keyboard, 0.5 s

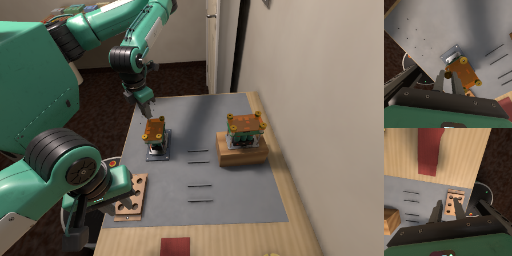R -192 418 138, 1 100 0, -94 1 -35, 28. L -197 453 478, 1 100 0, 70 0 -72, 19. Base. Camera 592, -5 75 66, 100 7 0

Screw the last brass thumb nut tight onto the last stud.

R> w1 L> a1 f4 q1 x19
